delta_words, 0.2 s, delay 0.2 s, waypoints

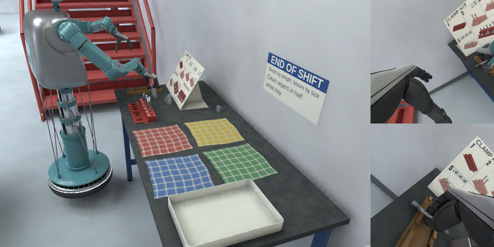R -223 812 1972, 5 100 2, 95 -5 30, 8, tips 16 36 123, 21 58 124, 4 59 124. L -439 585 2132, 0 100 0, -84 0 -55, 96, tips 15 12 123, 21 -106 124, 4 -106 125. Base. Camera 834, 1 49 87, 100 -2 0

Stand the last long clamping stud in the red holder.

R up 14 tipaway 0 close 8t501507498i499496499m500498499 B500500500
